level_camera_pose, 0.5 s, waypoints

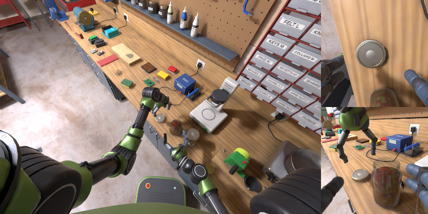R 83 724 283, -10 19 98, 99 -1 10, 93, tips 0 -55 145, 12 54 146, -12 54 146. L 8 764 469, -3 100 0, 89 3 45, 89, tips 0 54 146, 12 -52 147, -12 -52 147. Camera 866, 0 84 55, 100 0 0
R521681321490519598599499510093t500500500i500500500m500500500 L502691367497600500589503545089t500500500i500500500m500500500

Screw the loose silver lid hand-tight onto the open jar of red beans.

R524698337510514599599500490093i500501500m500501500 L499709366498600499592502538089i500499500m500499500
